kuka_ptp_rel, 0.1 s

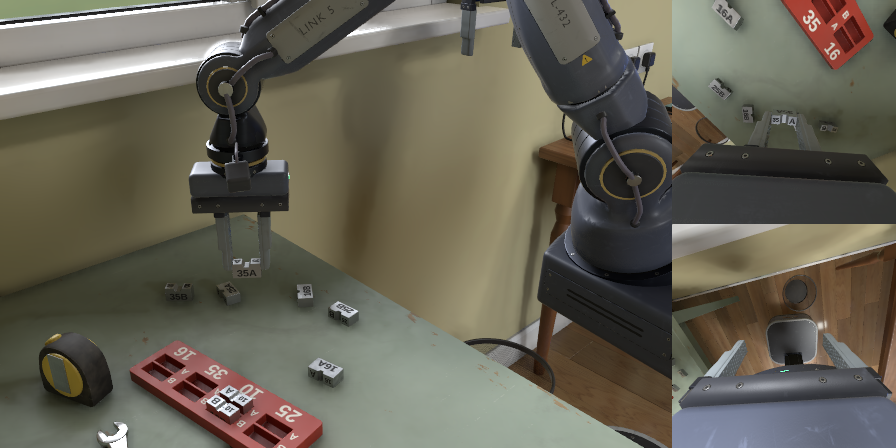R joints -41 37 -2 73 -14 84 42, 443 41 255, 0 0 -100, 0 -100 0, 110. L joints 45 19 -16 89 -5 55 -87, 279 602 83, 0 0 -100, 50 87 0, 34. Torso joints 463. Camera -365 880 474, 76 -48 -45, -54 -84 -1

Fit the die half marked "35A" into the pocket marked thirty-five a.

L: PTP_REL {A1 3.10, A2 0.58, A3 0.73, A4 -1.55, A5 0.95, A6 0.57, A7 -7.18}
L: GRIP(24.3)
